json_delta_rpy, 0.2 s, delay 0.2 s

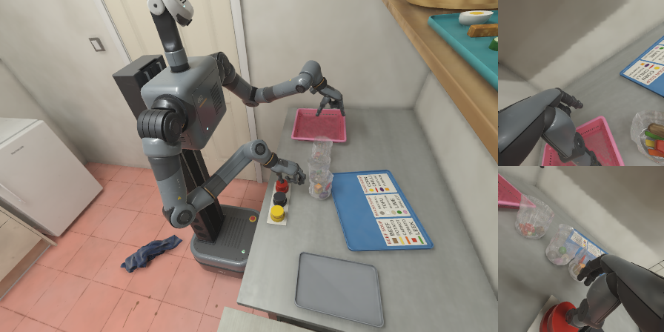R 424 -41 67, 12 1 -99, 99 8 12, 56, tips 17 10 124, 27 83 125, 6 83 125, -13 40 67. L 566 297 188, 0 0 -100, -98 -18 0, 69, tips 17 13 122, 29 -101 125, 6 -44 75, -13 -40 66. Base. Camera 503 -676 780, -27 67 -69, 96 25 -13

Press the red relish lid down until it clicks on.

{"right": {"position": {"x": -0.1, "y": 0.4, "z": -4.3}}}
